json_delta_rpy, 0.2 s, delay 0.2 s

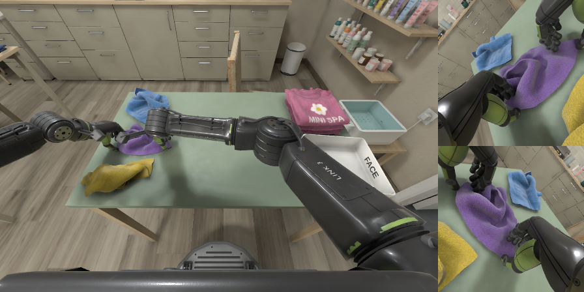R 500 215 18, 0 -1 -100, 90 43 0, 29, tips 15 25 124, 21 69 125, 4 69 126, -12 69 122, -28 72 109. L 495 383 21, 0 -1 -100, -97 25 0, 26, tips 15 -26 124, 21 -68 126, 4 -68 126, -13 -68 121, -27 -70 109. Base. Head 0 52. Camera 97 3 521, 62 0 -79, 0 -100 0

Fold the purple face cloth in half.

{"right": {"position": {"x": 0.2, "y": 0.0, "z": -0.6}, "grip": 0.31}, "left": {"position": {"x": 0.1, "y": 0.0, "z": -0.6}, "grip": 0.28}}
